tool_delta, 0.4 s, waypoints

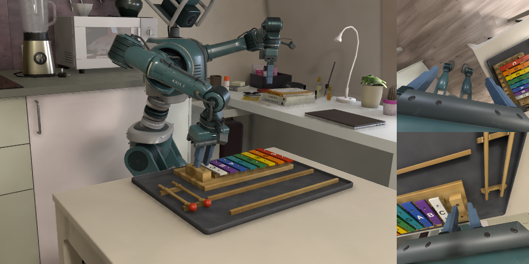R 19 403 1164, -17 95 24, -83 0 -56, 22. L 289 221 1675, 0 100 0, -14 0 -99, 110. Base. Camera 1334, 1 26 97, 100 -2 0

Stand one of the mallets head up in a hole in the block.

R537561504500470499500 L500500500 B500500500
